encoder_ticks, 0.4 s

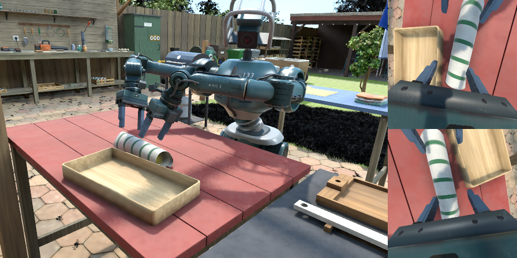R joints 104 48 -99 98 -84 65 -36, 546 -172 904, 33 30 -89, 94 -13 31, 70. L joints 97 14 -89 75 93 -68 141, 563 -48 902, 25 -37 -90, -94 14 -31, 70. Torso joints 255. Base. Camera 1205 607 1222, -76 -57 -31, -61 79 4
3235,2596,927,3161,1093,2783,1641,70,3149,2203,1032,2906,3106,1277,3654,70,255,0,0,2048

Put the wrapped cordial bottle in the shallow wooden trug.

3266,2636,900,3267,1051,2757,1713,76,3172,2251,1008,3033,3073,1311,3739,76,254,0,0,2048
